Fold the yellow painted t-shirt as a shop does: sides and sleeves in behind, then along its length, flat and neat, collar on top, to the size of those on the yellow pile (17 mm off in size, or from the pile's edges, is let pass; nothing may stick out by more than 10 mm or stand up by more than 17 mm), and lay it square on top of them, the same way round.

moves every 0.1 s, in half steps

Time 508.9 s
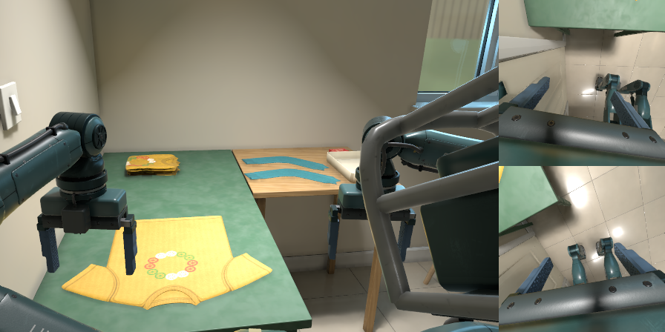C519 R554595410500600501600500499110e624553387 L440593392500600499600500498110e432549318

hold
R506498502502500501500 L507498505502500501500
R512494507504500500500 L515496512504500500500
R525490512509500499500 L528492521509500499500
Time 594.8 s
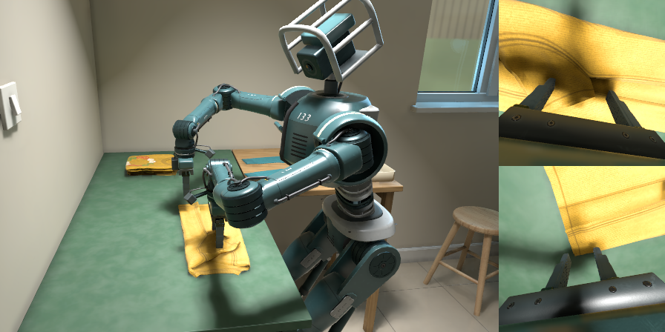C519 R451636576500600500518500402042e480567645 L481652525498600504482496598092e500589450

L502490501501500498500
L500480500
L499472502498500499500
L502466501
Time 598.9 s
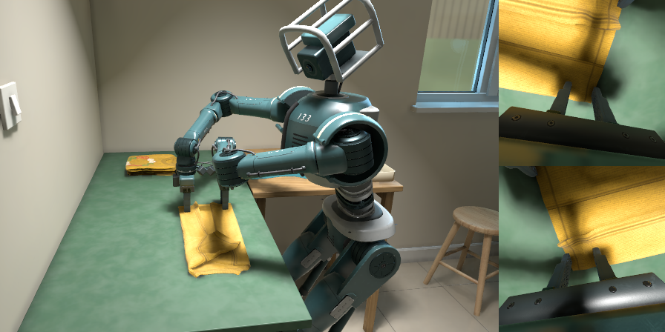C519 R452651576499600500518500402035e478573643 L483653584499600500482500598035e491590509

hold
L499508497
R500506500501500498497 L499508497498500499497
hold
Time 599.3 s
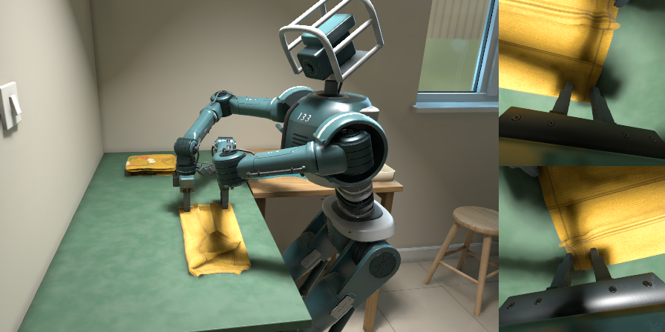C519 R452651576499600500518500402032e478573642 L483653584499600500482500598032e492590509

hold
hold
R499506502500500500497 L501508498500500500495
hold
hold
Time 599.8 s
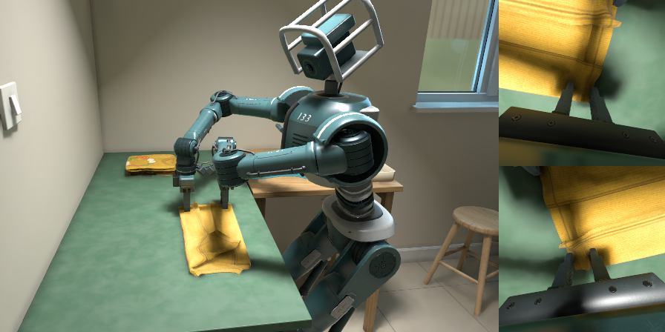C519 R452651576499600500518500402029e478573642 L483653583499600500482499598028e491590509

hold
R501506503500502500495 L499508497499500497496
hold
R499506502501500498500
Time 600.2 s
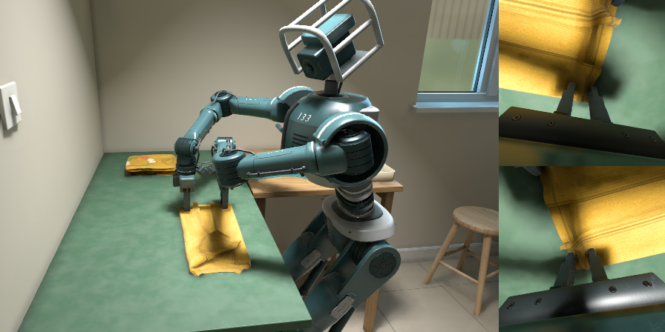C519 R452651576499600500518500402025e478573643 L483653583500600500482500598025e491590509

hold
R501506503500500500497 L501508498500500500496
Le498494499
hold
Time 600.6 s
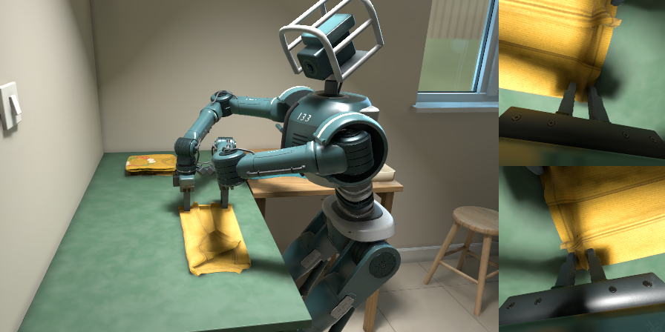C519 R452651576499600499518500402022e478573643 L483653583499600501482499598022e491590509

R500506500501500498500
R500506500501500498495 L498508499498500499495
hold
hold
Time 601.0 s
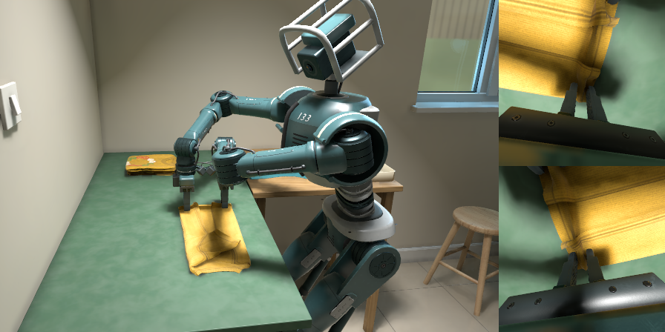C519 R452651575499600500518500402018e478573642 L483653583499600500482500598018e491589509

hold
R501506503500500500496 L499508497500498500496
hold
hold
hold
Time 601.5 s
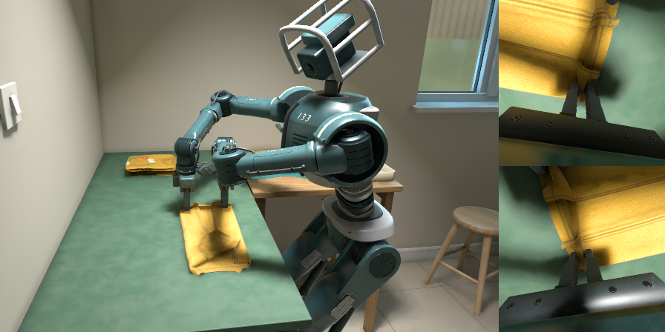C519 R452651575499600499518499402015e478573643 L483653583499600500481499598015e491589509

R500506504501500498496 L499508497498500499495
R500506504501500498505
R499506502503502499490 L500508500
L500508500500500500500
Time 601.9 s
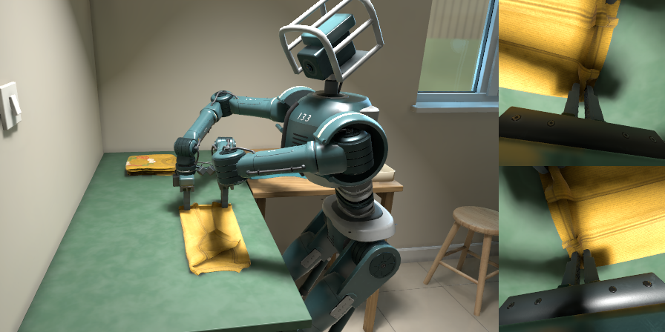C519 R452651576499600500518500402007e478573642 L483653583499600500481500598011e491589509

R501506503500500500505
hold
hold
R499506502
hold
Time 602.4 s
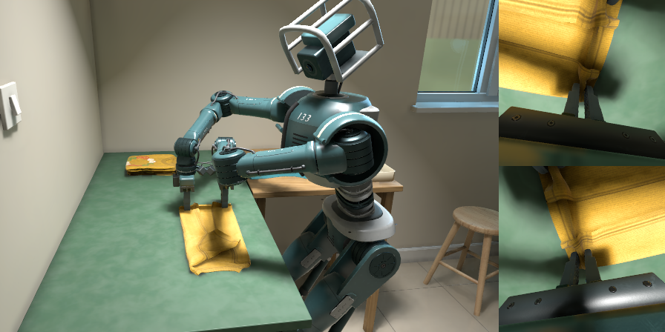C519 R452651576499600500518500402012e478573643 L483653583499600500481500598011e491589509

R500500500 L500500500
hold
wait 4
R499504502 L500506500
R499506502501500498494 L498508499500500500495
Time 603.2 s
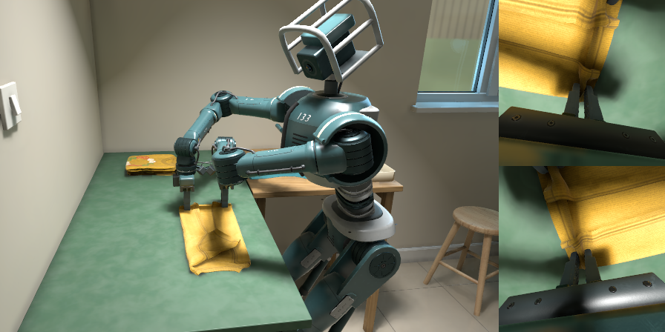C519 R452651576499600500518500402012e478573643 L483653583499600500481500598010e491589509

R499506502501500498494 L498506499501502498495
L500506500501502498495
L500506500500500500500
hold
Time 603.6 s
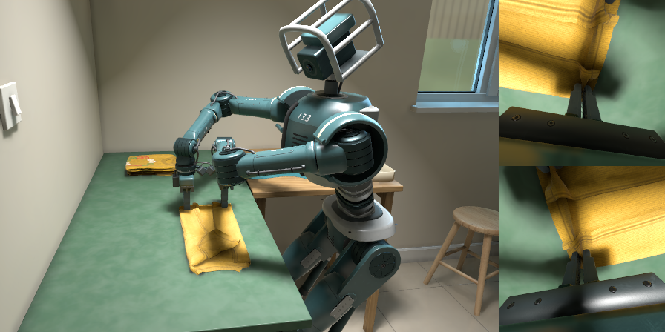C519 R452651576500600500518500402007e478573642 L483653583500600500482500598005e491589509

hold
L498506499500500500490
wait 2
R498500499 L499500497
R499492497 L500494496
R500482494 L500482494
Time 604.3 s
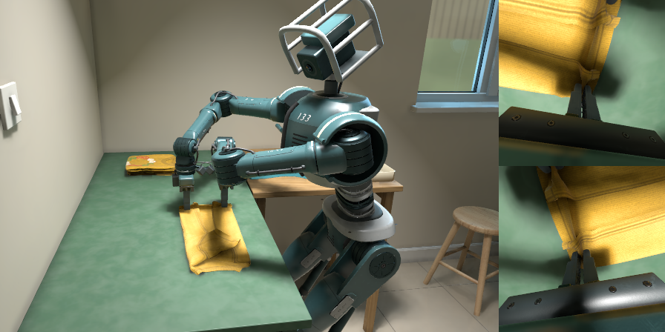C519 R452650576500600500518500402007e478573642 L483652583500600500482500598004e491589508

R501470492 L503470493
R501466492 L504466491
R501466492 L502468490
R502466490 L501468492
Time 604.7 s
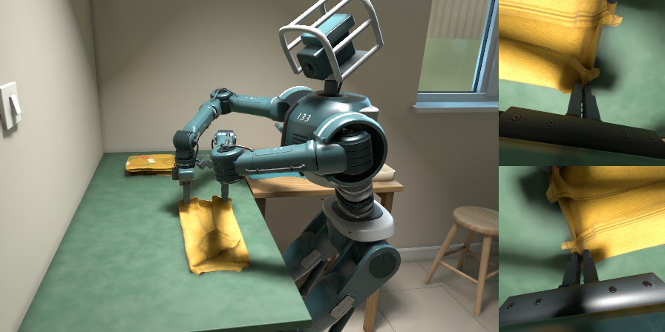C519 R452643574500600500518500402007e478570642 L483645581500600501482499598004e490586506

R502468490 L501468492
R502468490 L501468492
R501468492 L503470493
R500474494 L503476493
